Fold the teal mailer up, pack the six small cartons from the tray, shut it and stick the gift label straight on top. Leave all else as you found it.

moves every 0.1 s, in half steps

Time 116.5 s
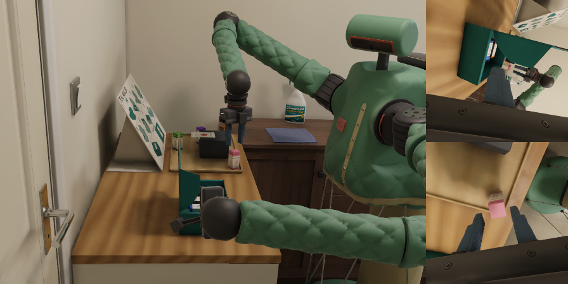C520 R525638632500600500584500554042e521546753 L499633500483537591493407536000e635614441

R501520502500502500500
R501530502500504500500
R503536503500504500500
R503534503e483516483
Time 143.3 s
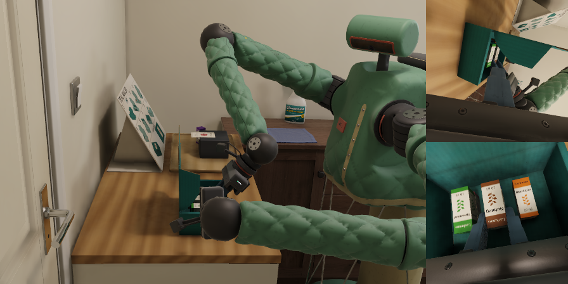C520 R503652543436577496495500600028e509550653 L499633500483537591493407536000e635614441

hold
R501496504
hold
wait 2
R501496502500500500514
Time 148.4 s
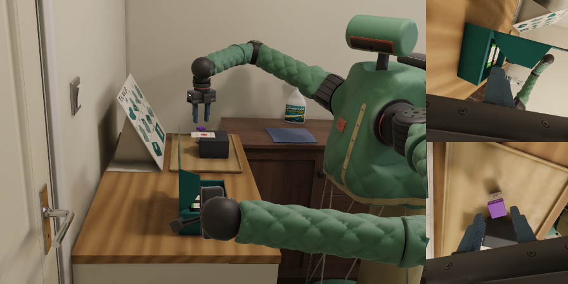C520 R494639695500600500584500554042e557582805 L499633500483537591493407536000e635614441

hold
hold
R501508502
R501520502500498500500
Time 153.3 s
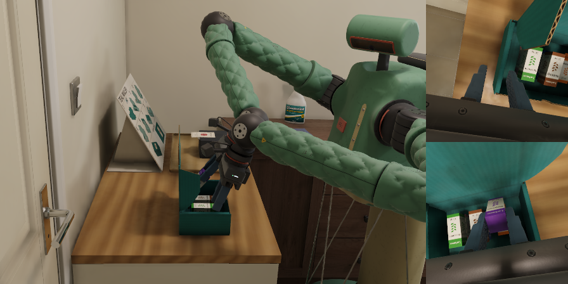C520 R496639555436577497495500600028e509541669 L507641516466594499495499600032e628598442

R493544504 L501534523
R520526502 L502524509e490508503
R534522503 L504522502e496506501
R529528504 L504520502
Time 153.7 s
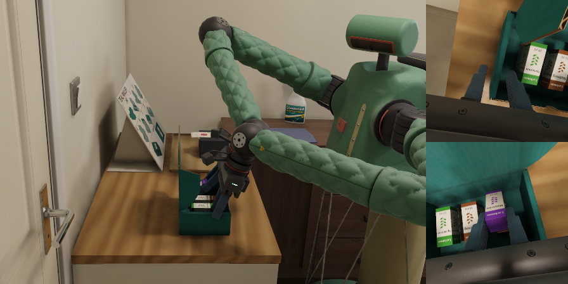C520 R500646555435576497495500600028e507546667 L507647517465594499495500600032e627599443

R522532505 L503522503
R515532506 L500522503
R510522505 L498514504
L500500503
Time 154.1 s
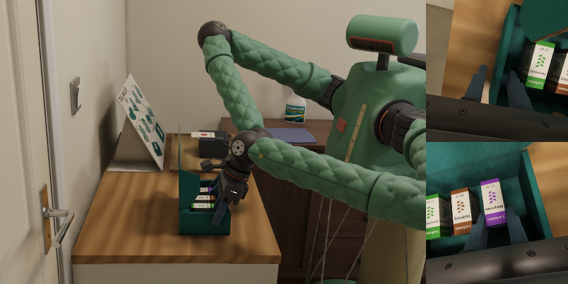C520 R502652556436576497495500600028e506549664 L506652518465594499495499600032e626601443

hold
hold
hold
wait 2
L500498503
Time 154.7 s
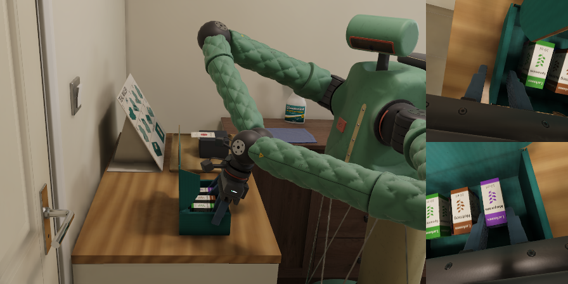C520 R502652556436577497495500600028e506549664 L507651517465594499495499600032e626601443

hold
hold
hold
R501496502500500500514 L501496502499500498476
hold
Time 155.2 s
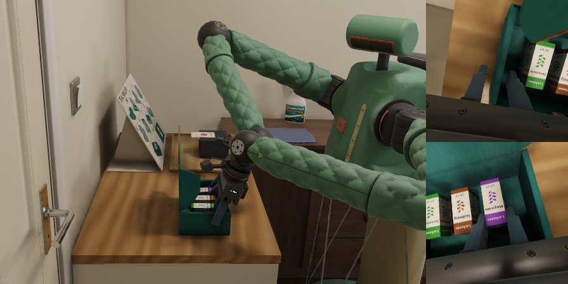C520 R502652556436577497495500600029e506549664 L506651517466594498495500600032e626601443

hold
hold
hold
hold
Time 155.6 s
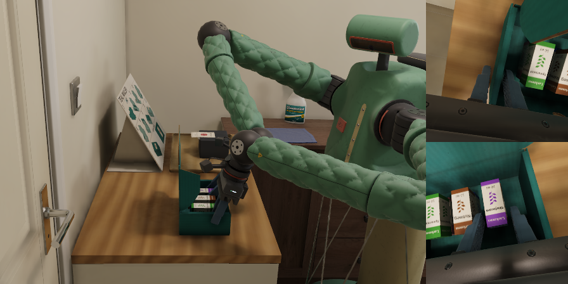C520 R502652556436577497495500600042e506549664 L506651517466594498495500600011e626601443

hold
hold
R511488504
R527468504 L501496504500500500497
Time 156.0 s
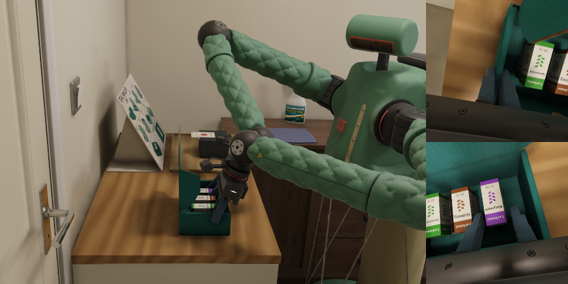C520 R504651556436577497495500600042e506548664 L506651517466594499495500600009e626601443

R539448506497500500500
R549436511492498496500
R538442517488496492500
R515464521483494489500e488504563
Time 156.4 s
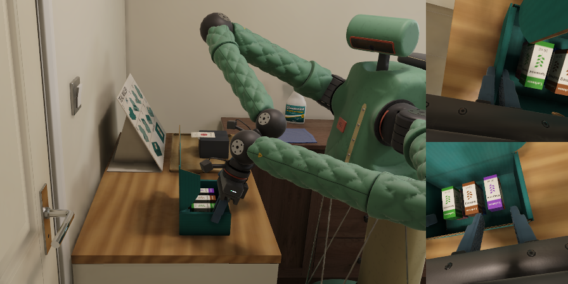C520 R512639558439579490493507599042e508542670 L507651518466594498495500600008e625601443

R494484524477490485500e478524582
R484492527473490484500
R477496532469490482500 L501496502
R477498532469488482500
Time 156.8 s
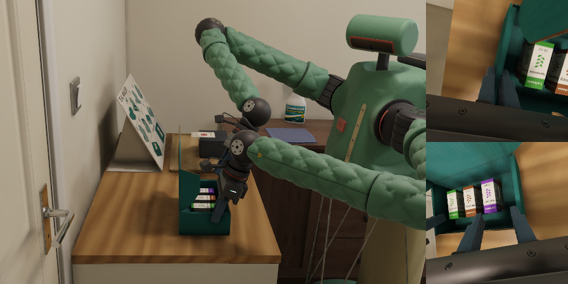C520 R508638564451581469488529595042e503549692 L506651518466594499495500600008e626601443

R479494531469488482500
R481494530469488482500
R477494532469488482500
R477494532468488480500e501570607
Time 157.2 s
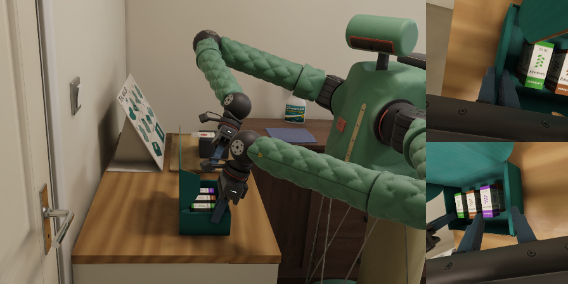C520 R503637570466578447485551585042e501562717 L506651518466594499495500600008e626601443

R479494534468488480500e507566599
R479492534469488482500
R479490534469488482500
R479492534468488480500
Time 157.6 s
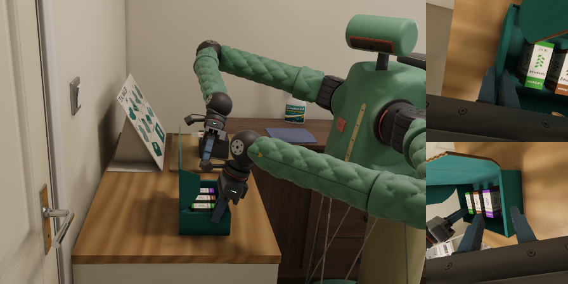C520 R499636576480568430487569571042e504575739 L506651518466594499495500600008e626601443

R479492534469488482500 L501496502
R479490534469488482500
R479490531469488482500
R475492529470490483500
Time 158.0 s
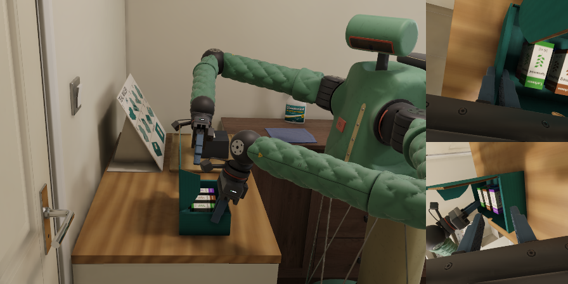C520 R494635583496552415492585552042e509586754 L506651518466594499495500600008e626601443

R464492525476492487500e510590531
R447494518480492488500e503602516
R437496506485494492500e497602500
R439498486492498496500e485572473
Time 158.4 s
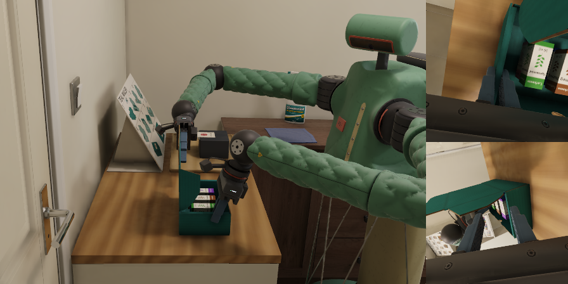C520 R481634586505538408498592538042e510603760 L506651518466594499495500600008e626601443

R453502466e474540451
R477498448e469516442
R494494453e473500447
R501496476
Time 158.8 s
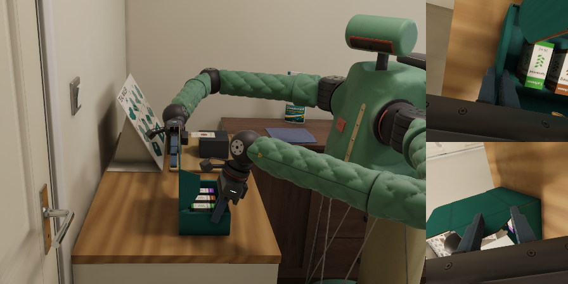C520 R475634576505538408498593538042e506606750 L506651518466594499495500600008e626601443

hold
hold
hold
hold
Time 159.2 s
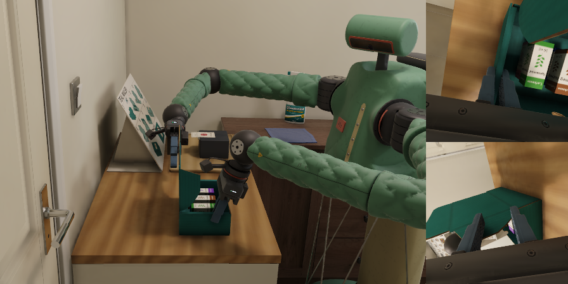C520 R475634576505538407498593538042e505606750 L506651518466594499495500600008e626601443

R525496505500502500460
R545496507500504500460
R552494500500508500460
R549496490500510500467e494424481
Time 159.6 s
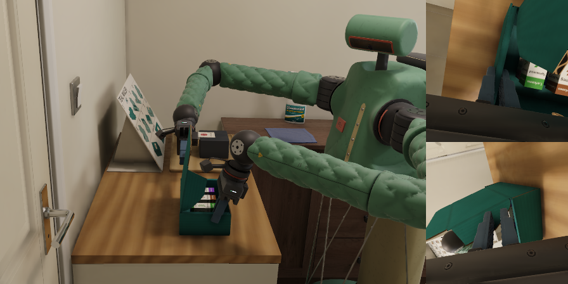C520 R484634577500538407500593538001e506597751 L507651518466594499495500600009e627601443

R538496483500510500500e492420472
R529498481500508500500e490442464
R524500482500506500500e489490475
R522500479500506500500e485548479
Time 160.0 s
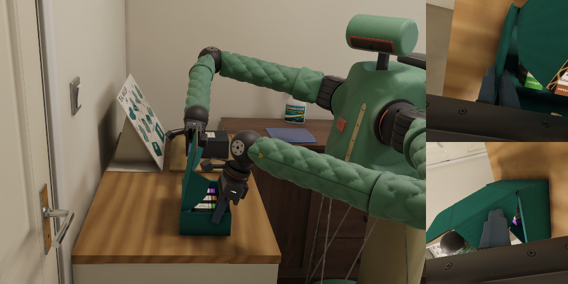C520 R489634573495537407502593537000e505583747 L507651517466594499496500600008e627601443

R513502468500512500500e479584476
R502500453500516500500e475594461
R490498448500518500500e475594448 Le488504502
R480498451500518500500 L500496503501498502500
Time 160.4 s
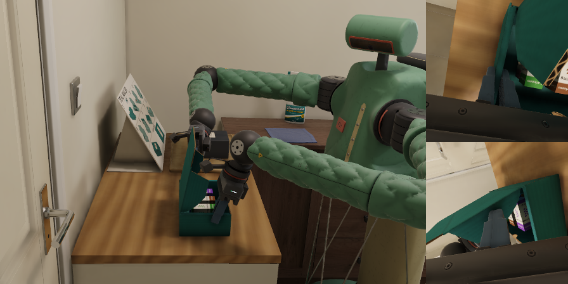C520 R488634564484538409506593537000e501602741 L507651517466594498494500600009e627601443

R474500459500514500500
R469500469500512500500 L501496510
R474498485
R485498497
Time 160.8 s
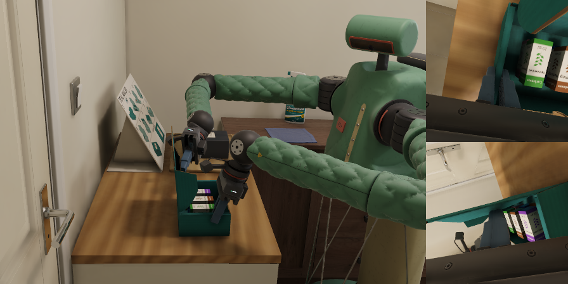C520 R482634559478538410509592537000e499609734 L506651517466594497493500600009e626601443

R491498502
R494498502
R496498501
hold
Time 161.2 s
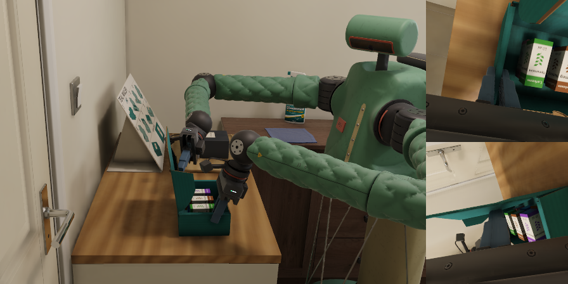C520 R481634558478538410509592537000e499609734 L506651517466594498493500600009e626601443

hold
hold
hold
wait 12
R507498505
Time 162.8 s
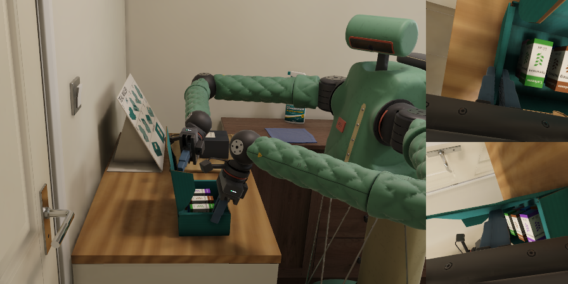C520 R481634559478538410509592537000e499609734 L506651517466594498493500600009e626601443

R530498519498492501500
R551496535498484501500e510468531
R545496556500482500500
R527496569500482500500
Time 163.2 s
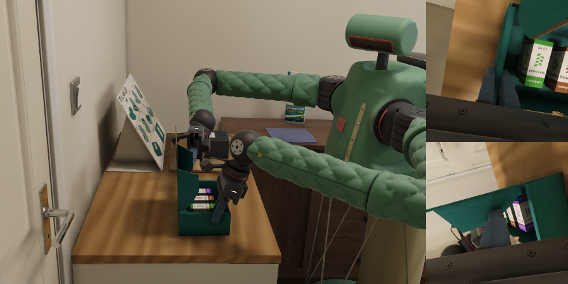C520 R489634566486538409505593537000e502603742 L506651518466594498494500600008e626601443

R504498567499486498500e523408543
R489496559499490498500e521422534
R486496546500494500500e516450525
R494494524e506478508
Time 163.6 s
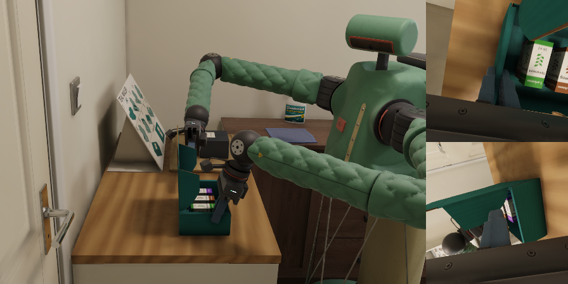C520 R487634578493537407503593537000e507590752 L506651518466594498494500600008e626601443

Re499494498
R506498500
hold
hold
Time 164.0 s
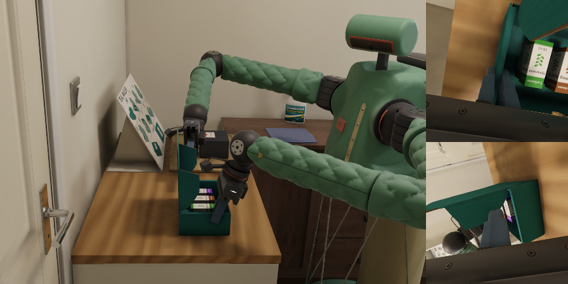C520 R486634579493537408503593537000e508588753 L506651517466594499495500600008e626601443

hold
R507498502
hold
R507498502
hold
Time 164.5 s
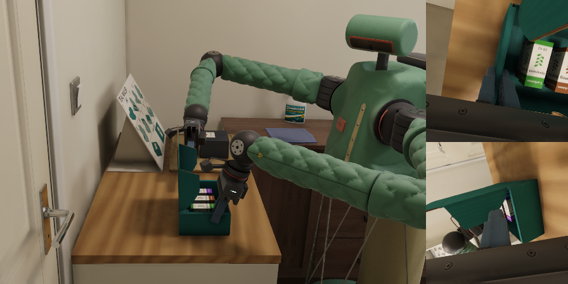C520 R487634579493537408503593537000e508589753 L506651517466594498495500600008e626601443

R506498500
R506498500500500500540 L503496503498500501522
hold
hold
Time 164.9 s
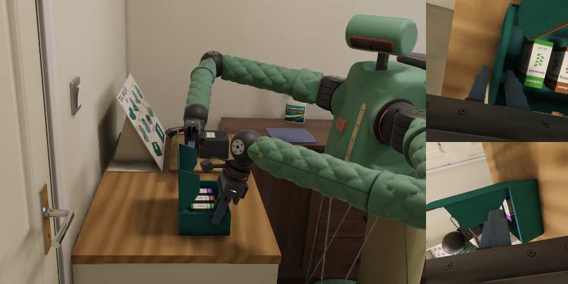C520 R487634579493538408503593537008e508589753 L507651518466594498494500600030e626601443

hold
hold
hold
hold
R512486511502500499500 L504486502
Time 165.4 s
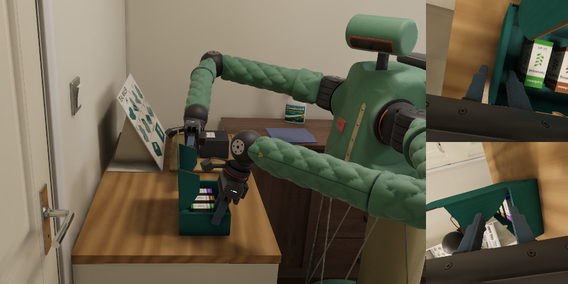C520 R487634579493538408503593538040e508589753 L507651518466594498495500600030e626601443

R522470526503502497500 L510470499
R523464527505510493500 L516456497500506500500
R518468519510516487500 L519448492501512502500
R512476508514520483500 L515458490501516502500
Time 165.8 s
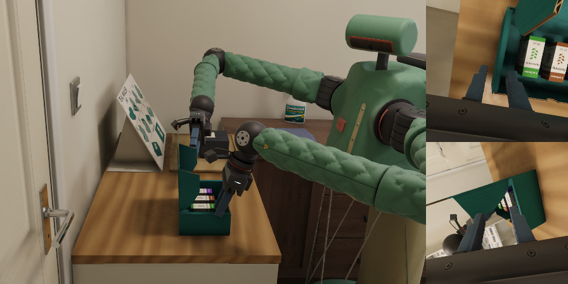C520 R490628584490542410510591541040e510585757 L509643516465594500499500600030e630599442

R507480502516522481500e493480482 L508478491500516500500
R504482502516524479500e492474478 L502490493500516500500
R504482502516526479500e491472474 L499492493500516500500
R507480502516526479500 L501490492501520502500
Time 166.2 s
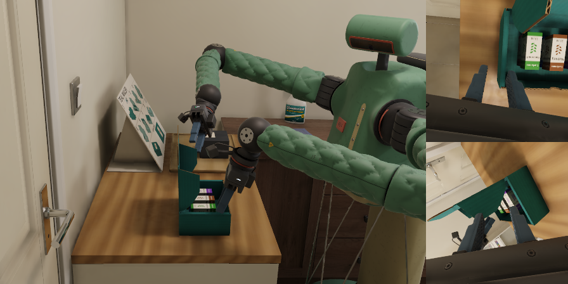C520 R491625584482555418532582548040e510580754 L510640514465594504511500599030e633599441

R507478502517524480500 L501490492501522502500
R505480503517524480500 L501492492501522502500e504498499
R503480500517526480500 L501494492501524502500
R500480500516526479500 L499494490500524500500
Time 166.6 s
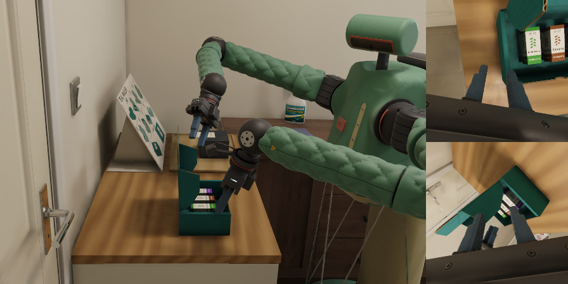C520 R492620584477568430553569549040e508571748 L510639512466593512529498596030e637599441

R498480501516524479500 L499496490500524500500
R497482503514520483500 L499494493501524502500
R497484500512516487500 L500494494501524502500
R497486500511514488500 L500494494501524502500
